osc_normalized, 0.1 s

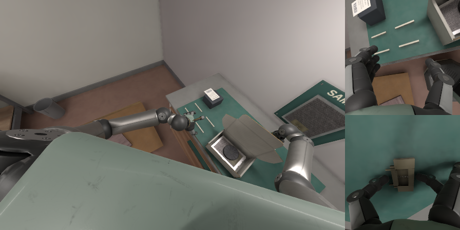R 511 -510 20, -2 -1 -100, 99 -11 -2, 57, tips 0 -38 135, 23 102 129, 0 36 136, -23 103 129. L 466 -19 168, 49 -32 -81, -83 -46 -33, 106, tips 0 63 145, 23 -61 147, 0 -61 147, -23 -61 146. Base. Head 16 60. Camera 118 18 825, 48 14 -86, 28 -96 0

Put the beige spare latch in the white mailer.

[0.002, 0.000, -0.012, 0.000, 0.000, 0.000, 0.23, 0.000, 0.000, 0.000, 0.000, 0.000, 0.000, 0.000, -0.014, -0.002, 0.000, 0.000, 0.000, 0.000, 0.000, 0.000, 0.000, 0.000, 0.000, -0.69, 0.000, 0.000, 0.000, 0.000, 0.000, 0.000, 0.000, 0.000, 0.000, 0.000, 0.000, 0.000, 0.000, 0.000, 0.000, 0.000, 0.000]
